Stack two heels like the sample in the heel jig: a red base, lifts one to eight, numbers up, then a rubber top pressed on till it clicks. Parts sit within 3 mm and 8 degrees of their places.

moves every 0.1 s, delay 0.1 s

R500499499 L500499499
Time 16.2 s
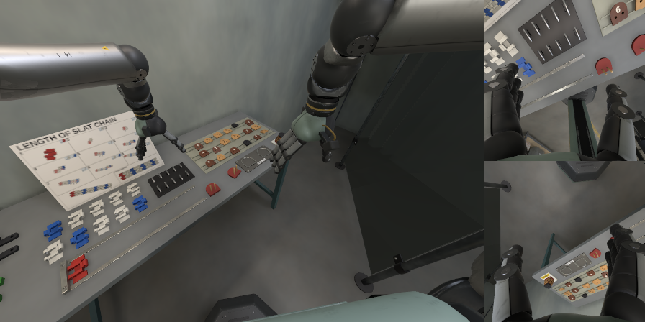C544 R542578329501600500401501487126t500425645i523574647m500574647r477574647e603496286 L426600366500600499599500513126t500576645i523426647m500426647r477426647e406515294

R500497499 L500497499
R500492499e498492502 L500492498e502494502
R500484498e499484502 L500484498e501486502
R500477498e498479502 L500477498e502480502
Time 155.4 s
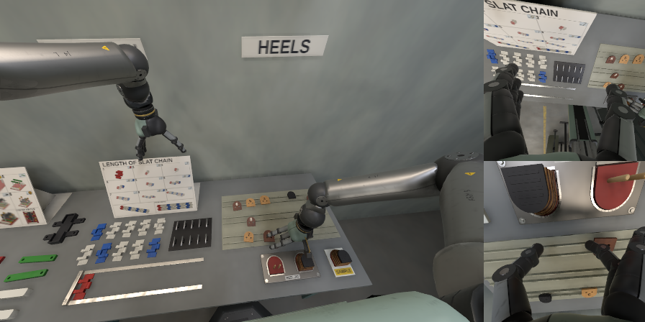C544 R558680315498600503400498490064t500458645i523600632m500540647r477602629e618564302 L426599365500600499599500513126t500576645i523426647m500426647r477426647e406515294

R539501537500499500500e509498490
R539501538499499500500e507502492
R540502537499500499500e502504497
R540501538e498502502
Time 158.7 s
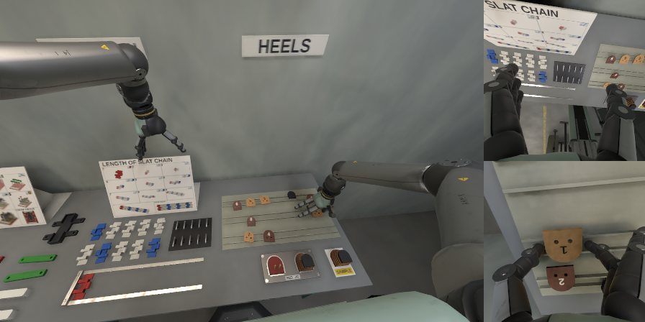C544 R598692353500600500401499490060t500460645i523600632m500537647r477602629e617568301 L426599365500600499599500513126t500576645i523426647m500426647r477426647e406514294

Rt500505500m500494500
Rt500501499m500498499
Rt500506499i500502498m500490498r500498502
Rt500513497i500499501m500480495r500494505
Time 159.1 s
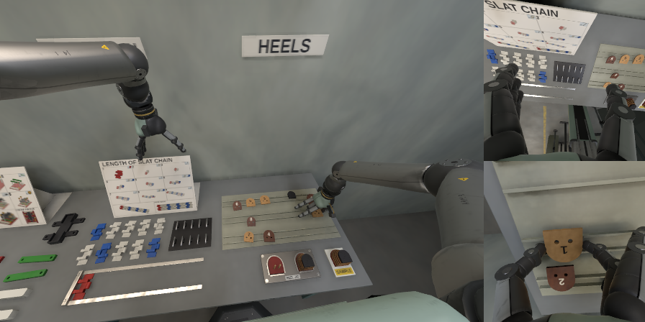C544 R598692353500600500401499490054t500463645i523599632m500535647r477602629e617568301 L426599365500600499599500513126t500576645i523426647m500426647r477426647e406514294

Rt500517496i500496503m500474493
Rt500517496i500494504r500494505
R499495498t500518496i500494504m500474493r500494505
R497488497i500493504r500493505
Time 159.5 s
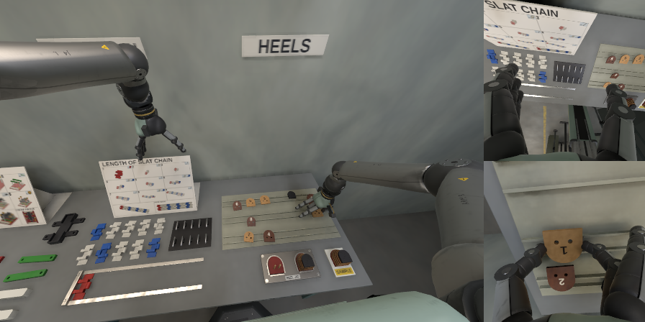C544 R598692353500600500401500490051t500464645i523593637m500533647r477596634e617568301 L426599365500600499599500513126t500576645i523426647m500426647r477426647e406514294

R490482491i500493504r500493505
R478480480i500493504r500493504e507488495
R468482471i500493504r500493504e507489494
R462487466i500493504r500494504e504495497
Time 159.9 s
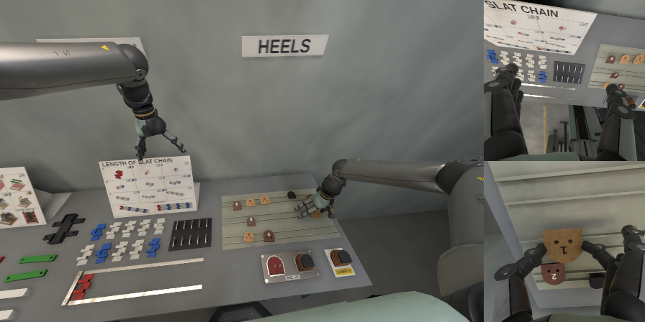C544 R591686347500600500401500490051t500464645i523586641m500533647r477588640e620565299 L426599365500600499599500513126t500576645i523426647m500426647r477426647e406515293

R460492464i500493503r500494503e501500499
R460493464e498501502
R459493464e493501507
R458493463r500497501
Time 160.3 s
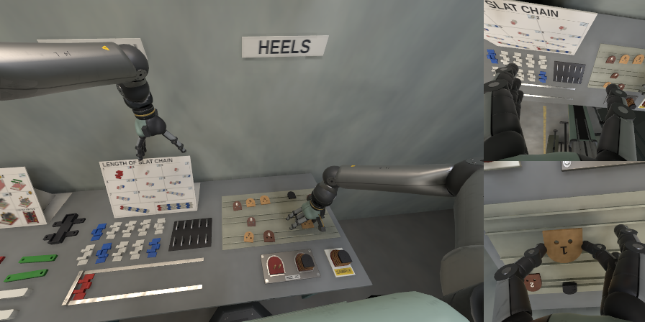C544 R574682333500600500401500490051t500464645i523578645m500533647r477581644e622564298 L426599365500600499599500513126t500576645i523426647m500426647r477426647e406515294

R459493463
R459494462
R459494463
R459493463e474506521
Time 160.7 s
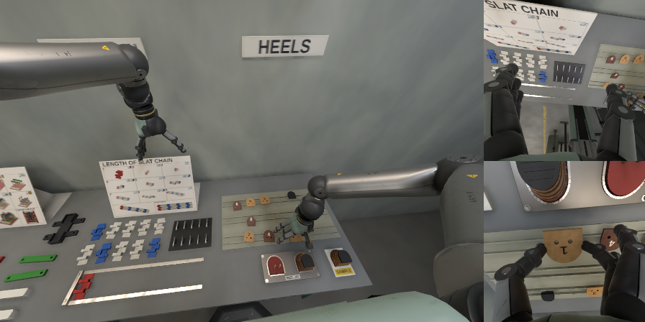C544 R557680317500600500401500490051t500464645i523578645m500533647r477579645e617565302 L426599365500600499599500513126t500576645i523426647m500426647r477426647e406515294

R460494463499499500500
R461495465
R467497470
R477499478
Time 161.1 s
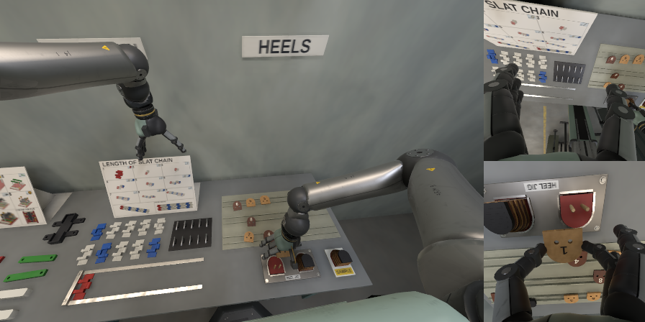C544 R540677302500600500401500489051t500464645i523578645m500533647r477579645e606569311 L426599365500600499599500513126t500576645i523426647m500426647r477426647e406515294

R488500488
R496500495
hold
hold
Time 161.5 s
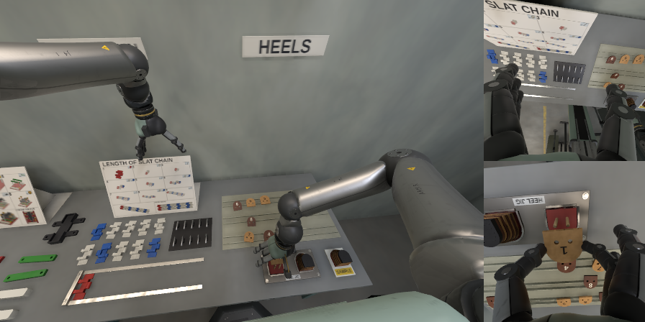C544 R535678298500600500401500489051t500464645i523578645m500533647r477579645e599572314 L426599365500600499599500513126t500576645i523426647m500426647r477426647e406515294

hold
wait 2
R500500500
hold
hold
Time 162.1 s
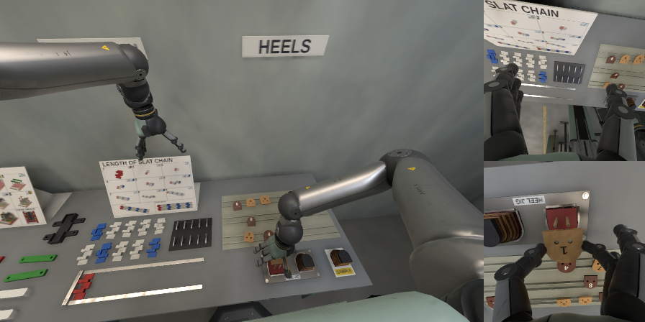C544 R535678298500600500401500489051t500464645i523578645m500533647r477579645e599572314 L426599365500600499599500513126t500576645i523426647m500426647r477426647e406515294

hold
R501501494
R501502490
R501503488499500500500
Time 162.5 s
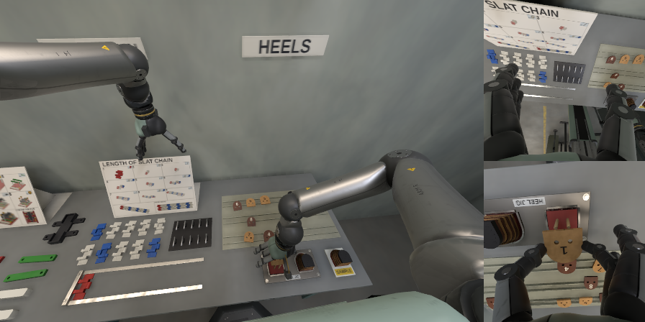C544 R535678297500600500401500489051t500464645i523578645m500533647r477579645e599572314 L426599365500600499599500513126t500576645i523426647m500426647r477426647e406515294

R501503489
R501503493
R501503497
R500503499
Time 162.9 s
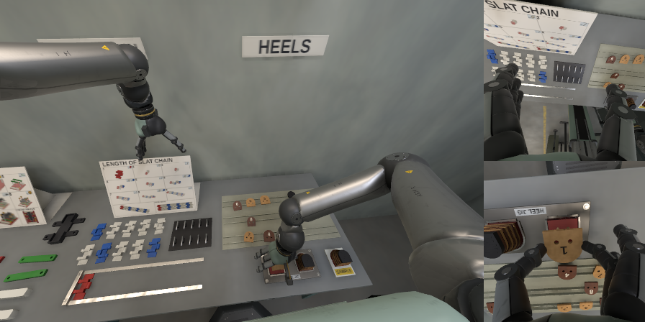C544 R536680294500600499401500489051t500464645i523578645m500533647r477579645e599574314 L426599365500600499599500513126t500576645i523426647m500426647r477426647e406515294

R500503499
R500503498
R500503498
R500502499
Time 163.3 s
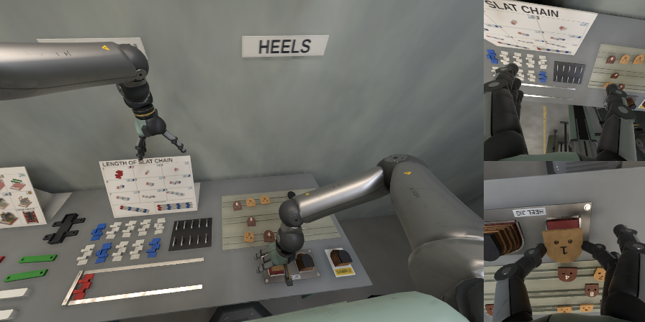C544 R536681294500600499401500489051t500464645i523578645m500533647r477579645e599575313 L426599365500600499599500513126t500576645i523426647m500426647r477426647e406515294

hold
hold
R500504499
R500511499e499504500
